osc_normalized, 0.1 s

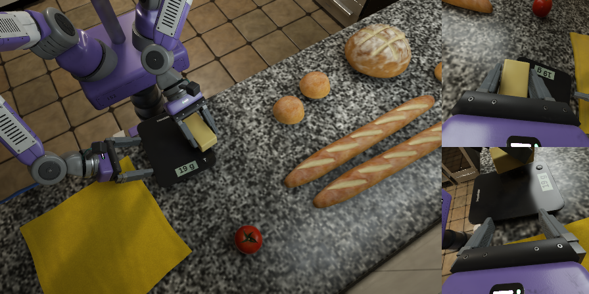R 461 -113 26, 8 81 -57, 100 -10 0, 94. L 512 58 63, 73 7 -68, 11 -99 1, 56. Camera 841 -53 724, -38 18 -91, 51 86 -4

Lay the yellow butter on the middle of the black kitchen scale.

[0.000, 0.000, 0.000, 0.000, 0.000, 0.000, -1.00, -0.071, -0.048, 0.016, 0.000, 0.000, 0.000, -0.14]
